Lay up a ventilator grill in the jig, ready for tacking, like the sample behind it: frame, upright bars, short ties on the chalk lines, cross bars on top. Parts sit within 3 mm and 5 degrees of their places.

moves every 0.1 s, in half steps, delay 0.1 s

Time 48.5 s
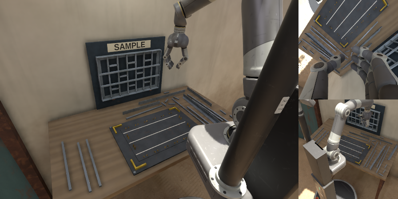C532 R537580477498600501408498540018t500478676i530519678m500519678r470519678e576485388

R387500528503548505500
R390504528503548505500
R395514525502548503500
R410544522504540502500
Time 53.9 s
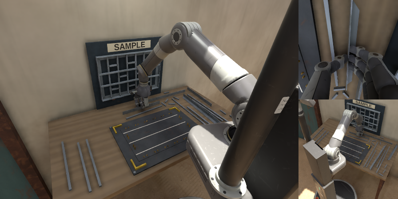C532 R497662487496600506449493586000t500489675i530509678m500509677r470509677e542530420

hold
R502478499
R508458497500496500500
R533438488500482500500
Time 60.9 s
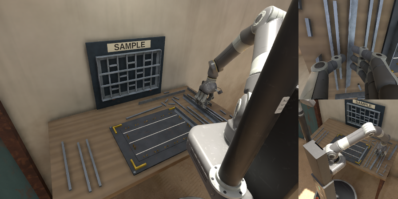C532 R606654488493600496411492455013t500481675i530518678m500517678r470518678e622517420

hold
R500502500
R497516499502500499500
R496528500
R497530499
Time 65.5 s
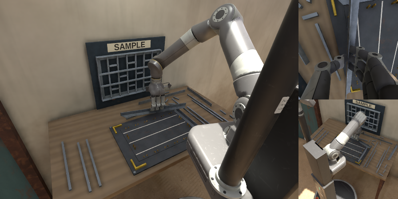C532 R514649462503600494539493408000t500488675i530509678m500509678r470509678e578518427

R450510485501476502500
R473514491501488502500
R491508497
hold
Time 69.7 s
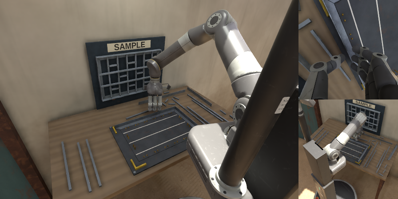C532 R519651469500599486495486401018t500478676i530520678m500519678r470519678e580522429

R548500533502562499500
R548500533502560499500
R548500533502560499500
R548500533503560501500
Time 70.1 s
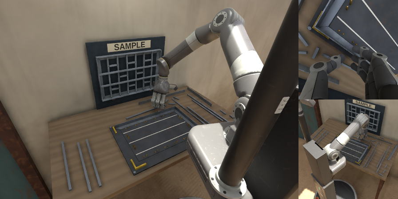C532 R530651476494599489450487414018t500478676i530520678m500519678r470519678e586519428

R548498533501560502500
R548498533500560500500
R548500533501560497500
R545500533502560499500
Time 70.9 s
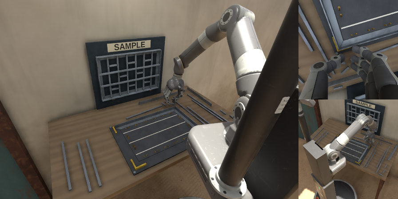C532 R550651491489599499401488491018t500478676i530520678m500520678r470519678e592516427

R548500533501560497500
R547498532501560497500
R545498533500560500500
R545500533500560500500
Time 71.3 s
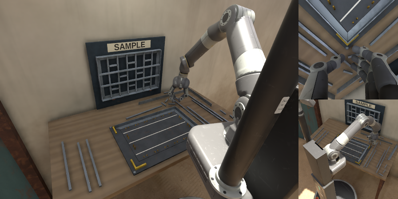C532 R561650499490599504408489538018t500478676i530520678m500520678r470519678e591516427

R548502533501560497500
R545500533501560497500
R545498533499562498500
R546498535500562500500
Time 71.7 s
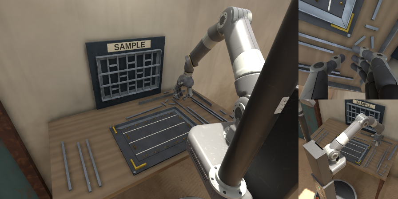C532 R571650507494600507435491576018t500478676i530520678m500520678r470519678e589518428

R546500535500560500500
R545502533499560498500
R545500533501560497500
R545500533502560499500
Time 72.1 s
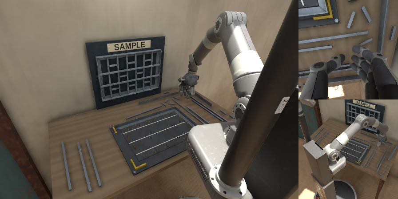C532 R582651514498600508477491597018t500478676i530520678m500520678r470519678e587522430

R545500533500560500500
R546500535499560498500
R546500535500560500500
R546500535500562500500
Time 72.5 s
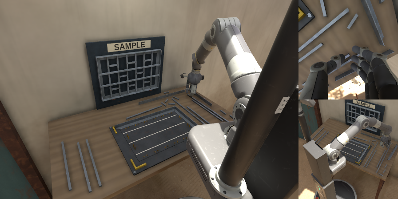C532 R592651522502600508524492597018t500478676i530520678m500520678r470519678e585528433

R547500536500562500500
R544500536500560500500
R546500535500560500500
R548502533500558500500
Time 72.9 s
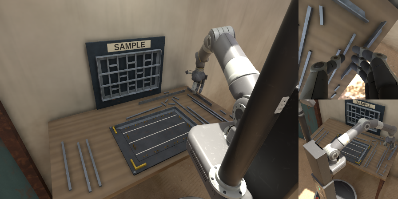C532 R603650530505600505566493575018t500478676i530520678m500520678r470519678e585539438

R541506531500554500500
R533510526500546500500
R524514518500532500500
R516518511502520499500
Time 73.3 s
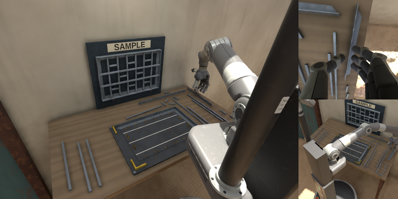C532 R610653535506600503588494547018t500478676i530520678m500520678r470519678e589551442

R509512506
R501504502
R500500500500500500500
hold
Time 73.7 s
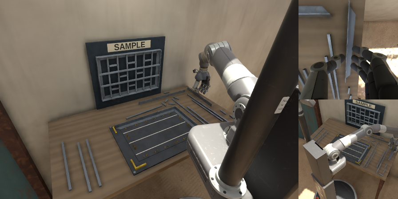C532 R611654536506600503590493544018t500478676i530520678m500520678r470519678e589553442

R500500500
R500502500
R496514498
R495528496
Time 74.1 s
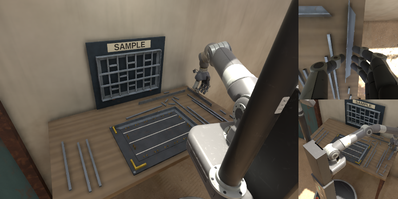C532 R611656536506600503590493544018t500478676i530520678m500520678r470519678e589554442

R498530497
R500526500
R500518500
R500514500
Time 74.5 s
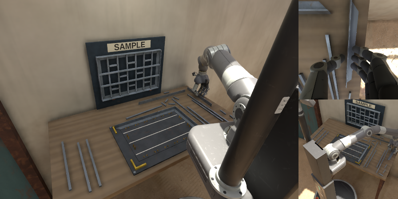C532 R611661535506600503590493544018t500478676i530520678m500520678r470519678e589557443

hold
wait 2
R500500500
Rt500503500i500495500m500496500r500496500
Rt500504500i500494500m500495500r500495500
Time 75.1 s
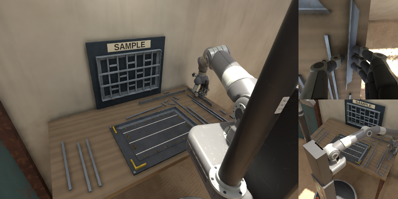C532 R611662536506600503590493544017t500479676i530519678m500519678r470519678e590558443

Rt500504500m500495500
Rt500504500i500494500m500495500r500495500
Rt500504500i500494500m500495500r500495500
Rt500504501i500494500m500495500r500495500
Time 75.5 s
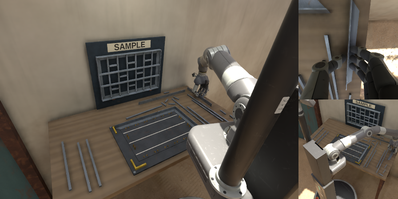C532 R611662535506600503590493544006t500483676i530512679m500513678r470513678e590558443

Rt500504501i500495500m500494500r500495500
Rt500505500i500499499m500495500r500495500
Rt500501500i500498499m500499500r500499500
Rt500510496i500493497m500495498r500496498
Rt500518490i500488495m500490495r500491495
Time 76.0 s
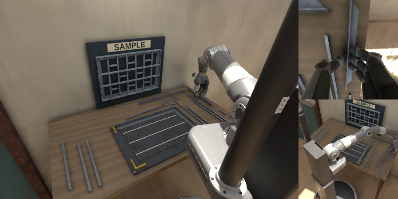C532 R611662536506600503590493544000t500486676i530509678m500509679r470509678e590558443

Rt500525486i500485493m500486493r500487493
hold
R500496500i500486494
R500480500
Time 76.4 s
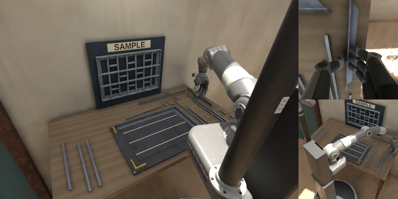C532 R611662535506600503590493544000t500488675i530508678m500508678r470508677e589558443

R497458495
R477434475
R454422454500498500500
R432442432
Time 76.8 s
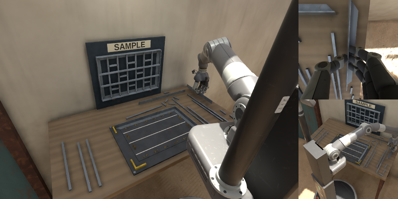C532 R606650530506600503589493544000t500488675i530508678m500508678r470508677e584542439

R422472419
R419492414
R418496413500498500500
R418498413
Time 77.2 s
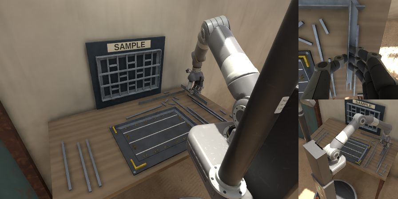C532 R588647512506600504589493545000t500488675i530508678m500508678r470508677e571522428

R417496415
R417498415497500499500
R417498415497498499500
R419498414
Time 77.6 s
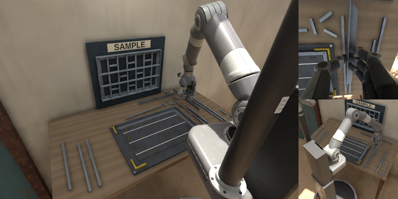C532 R569647493506600504589492546000t500488675i530508678m500508678r470508677e560512417

R419498414
R419498414
R417496415498498501500
R417496415
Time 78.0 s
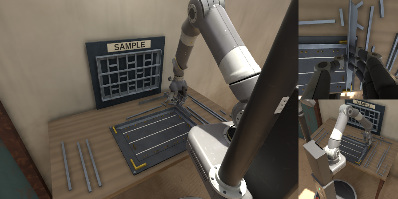C532 R551647474506600504588493547000t500488675i530508678m500508678r470509677e551505405

R419498414
R419500414499498498500
R418498417
R419498414
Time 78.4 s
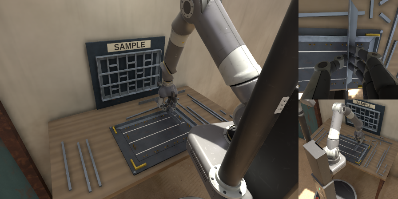C532 R532647455507600504588492548000t500488675i530508678m500508678r470509677e542501392

R419498414498498501500
R417498415
R419498414
R419498414
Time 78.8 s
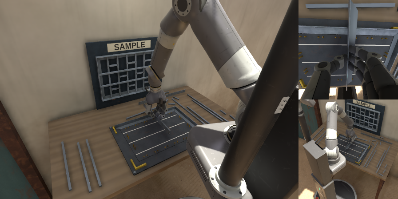C532 R514647436506600504587493548000t500488675i530508678m500508678r470509677e535499380

R420498416500498500500
R418498417
R418498417
R419500414498498501500
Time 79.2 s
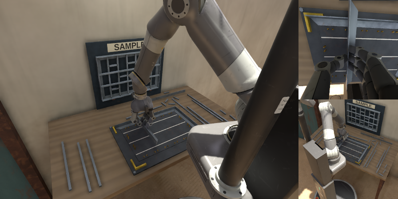C532 R495647417506600504587493549000t500488675i530508678m500508678r470509677e528500366

R421500418
R429502427
R441508438
R460514459
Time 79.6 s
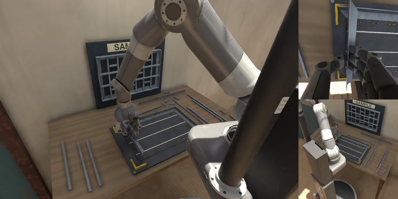C532 R479648401506600504586493550000t500488675i530508678m500508678r470509677e522503356

R478516476
R492510491
R499500498500498500500
hold
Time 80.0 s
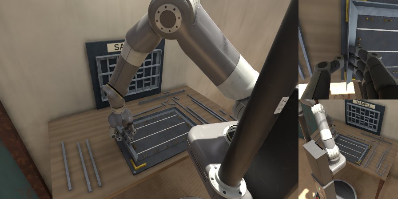C532 R476651398506600504586493550000t500488675i530508678m500508678r470509677e520505355

hold
R497510499503502498500
R494522499506504494500
R497522499506502494500
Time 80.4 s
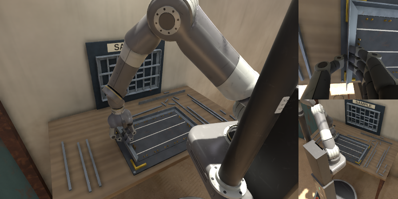C532 R476654397509599505586490549000t500488675i530508678m500508678r470509677e517508353

R501516502
R505512504
R506510501
R503512501
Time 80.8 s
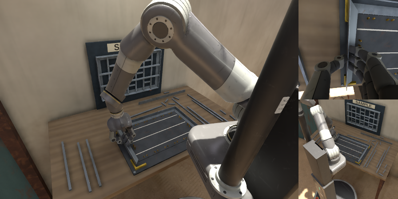C532 R476657398510599507586488549000t500488675i530508678m500508678r470509677e515510353

R503512501
R501510502
R500508500
R499506498m500486493r500487495
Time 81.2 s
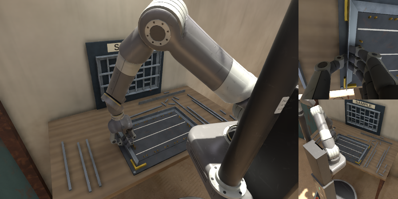C532 R476660398510599507586488549000t500488675i530508678m500508678r470509677e514512353

R500504500
hold
hold
hold
R502500499t500512495i500493498m500493497r500494498
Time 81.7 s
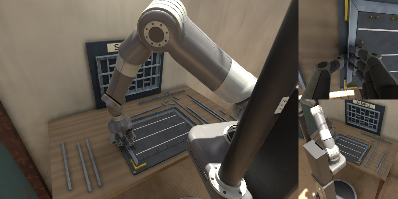C532 R477661398510599507586488549000t500487676i530508679m500509678r470509678e513513354

Rt500499500i500499500m500499500r500499500
Rt500498500i500501500m500501500r500501500
R499502498t500498500i500503500m500503500r500503500
Rt500497499i500504499m500504499r500504499
Rt500494500i500509500m500508500r500507500
Ri500507500
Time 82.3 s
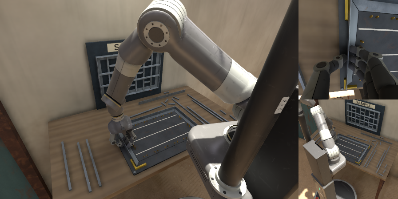C532 R476661398510599507586488549006t500484675i530512678m500513678r470513677e513513354

Rt500497500
Rt500499500m500502500
Rr500501500
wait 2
R501486502
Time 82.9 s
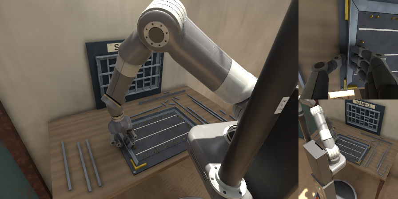C532 R476661398510599507586488549014t500480676i530518678m500518678r470517678e513513354

R501470502498500501500
R502456499494500506500
R503454501493500512500
R504470502491500513500
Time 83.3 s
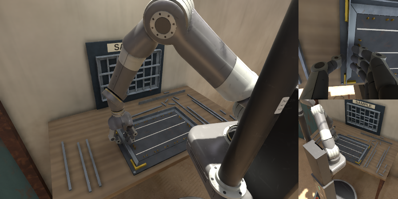C532 R476652398505600504587494549014t500480676i530518678m500518678r470517678e519506355

R503490501492500510500
R498500501494500506500
hold
hold
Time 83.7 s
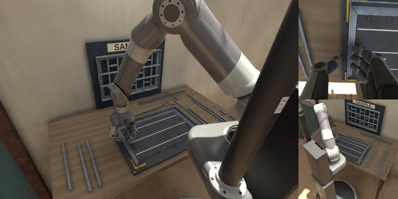C532 R476651398500600500587500549014t500480676i530518678m500518678r470517678e522503360

Rt500499500i500501500r500501500
Rt500489504i500516504m500510503r500515504
Rt500466508i500552505m500534507r500548506
Rt500447506i500583492m500558504r500581495
Rt500441498i500586477m500561497r500587478
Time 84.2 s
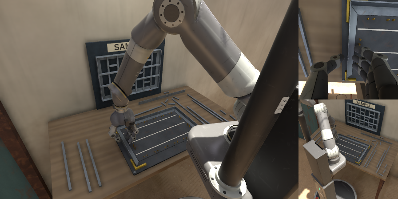C532 R476651398500600500587500549050t500464681i530547685m500537684r470545685e522503360

Rt500456494i500559475m500543493r500555479
Ri500524487m500522494r500526485
Rt500485495i500511492r500514490
Rt500490497i500507495
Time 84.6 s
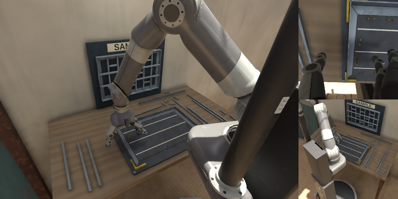C532 R476651398500600500587500549152t500414678i530618662m500589679r470615664e522503360

R504498502t500499498m500497499r500508494
R510490512500494500500t500510499m500488500
R522480526500486500500
R544480550499470503500t500510499m500489500
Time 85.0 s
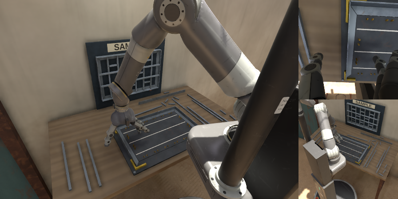C532 R478650400500600500585500552144t500415677i530624658m500582679r470624658e525502362

R564488573496456505500t500508499m500490499
R572494587495452503500t500508500m500490500
R574498588495452503500t500507500m500489500
R573500584495452503500t500507500m500488500
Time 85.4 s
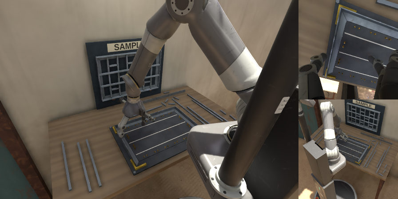C532 R492648416498600497564504577121t500425676i530624658m500570678r470623658e535498379

R574500585497450502500t500507500m500489500
R574500585497450502500t500507500m500489500
R572500587496452500500t500508500m500488500
R571500585496452500500t500508499m500488499
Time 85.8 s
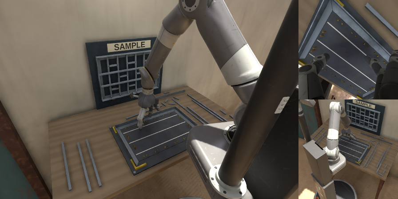C532 R508648435498600493530507595101t500432676i530624658m500556678r470623658e546499394

R571500585496450500500t500509499m500488494
R574500585494452499500t500509500m500488488
R572500587494452499500t500510500m500487483
R571500585496450500500t500510500m500489487
